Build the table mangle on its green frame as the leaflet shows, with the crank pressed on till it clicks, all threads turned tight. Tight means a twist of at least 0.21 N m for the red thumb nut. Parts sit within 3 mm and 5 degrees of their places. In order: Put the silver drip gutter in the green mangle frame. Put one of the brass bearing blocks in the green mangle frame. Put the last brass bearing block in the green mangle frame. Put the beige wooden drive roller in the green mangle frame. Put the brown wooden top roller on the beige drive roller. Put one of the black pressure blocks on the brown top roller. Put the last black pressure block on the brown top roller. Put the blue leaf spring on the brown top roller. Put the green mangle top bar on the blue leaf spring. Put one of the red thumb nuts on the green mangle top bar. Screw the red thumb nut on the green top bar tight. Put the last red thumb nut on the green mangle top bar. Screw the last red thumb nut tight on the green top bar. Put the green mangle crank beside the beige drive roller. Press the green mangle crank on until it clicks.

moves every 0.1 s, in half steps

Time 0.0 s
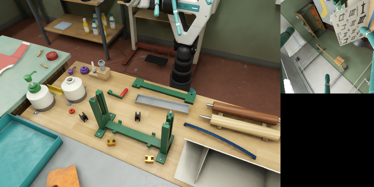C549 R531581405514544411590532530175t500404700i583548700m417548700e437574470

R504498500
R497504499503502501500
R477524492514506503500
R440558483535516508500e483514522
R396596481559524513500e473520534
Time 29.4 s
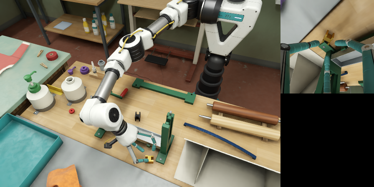C549 R497691333544590495513499599044t500471699i525515700m476514699e486623425

hold
hold
hold
hold
R506508504
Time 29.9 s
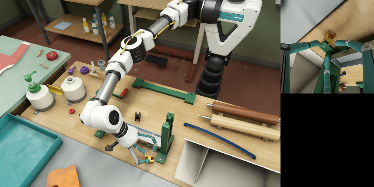C549 R498692333545589496508500600044t500471699i525515700m476514699e487624423

R506522504
R506540504500498500500
R506550504
R505544502
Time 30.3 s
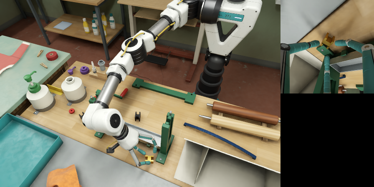C549 R499697333546589497507500600044t500471699i525515700m476514699e488627423

R505532502t500502500i497498500m502499500
R503518503t500508500i493496500m507497500
R503508503t500511500i489494500m510495500
Rt500511500i491495500m509495500
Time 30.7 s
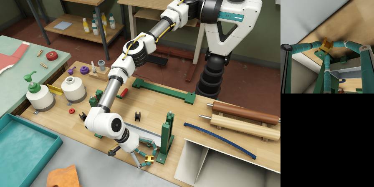C549 R499703333546589497507500600032t500477700i519512700m481512699e489629422

Rt500509497i489492496m510493496
Rt500520492i479484489m521485490
Rt500529487i470478482m530478483
Rt500530488i477479487m522479488
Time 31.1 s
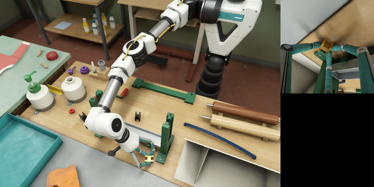C549 R499703333546589497507500600017t500478699i505510695m495510695e489629422

Rt500535486i484477490m515477490
Rt500532489i485476491m514476491
Ri486475491m513475491
hold
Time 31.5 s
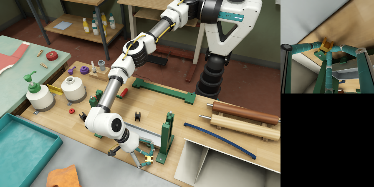C549 R499703333546589497507500600016t500477699i504509696m495509696e489629422

R505496502t500533488i488475490m512475490
Rt500532488i477480486m523481486
hold
hold
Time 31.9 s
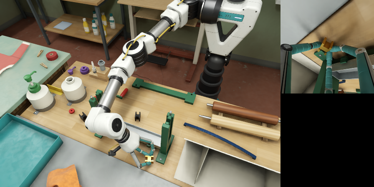C549 R499703333546589497507500600016t500478698i504510696m496510696e489629423

R503486503501502502500
R501474504501504502500
R502444510502516506500
R503418518506530510500
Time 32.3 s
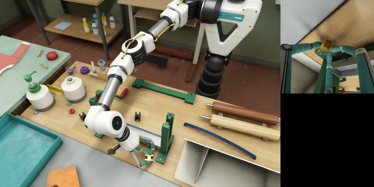C549 R499700334544589496510499600016t500478698i504510696m496510696e487627424

R503388529510550515500
R504370537512566519500e433424571
R503360542512578519500
R505358545510584520500
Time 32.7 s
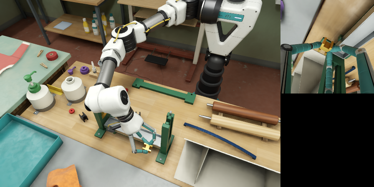C549 R498681338532594489542497591016t500478698i504510696m496510696e476616436

R505358545508586516500
R504358543503588514500
R504356543501588513500
R504358543495588510500
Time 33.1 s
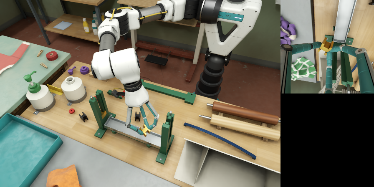C549 R497661344517596480576500564016t500478698i504510696m496510696e470602447

R512366541492588507500
R521384532490588506500
R550420517484588504500e506440509
R577460500482586503500
